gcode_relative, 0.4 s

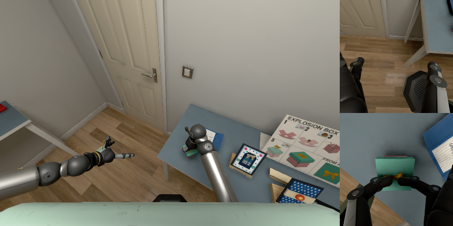R 442 -131 73, 9 0 -100, 46 -89 4, 9, tips 0 -16 132, 23 103 129, 0 10 128, -23 102 129. L 407 277 146, 60 -35 -72, -50 -87 1, 126, tips 0 76 145, 23 -103 129, 0 -74 147, -23 -102 130. Base. Head 0 50. Camera 129 2 797, 64 0 -77, 0 -100 0

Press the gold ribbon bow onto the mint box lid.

T1 G91 G1 X0.3 Y-0.1 Z3.4 A0.0 B0.0 C0.0 S24.0
T1 M100 (thumb) 0.0 -6.2 -1.5
T1 M100 (middle) 0.0 6.1 0.9
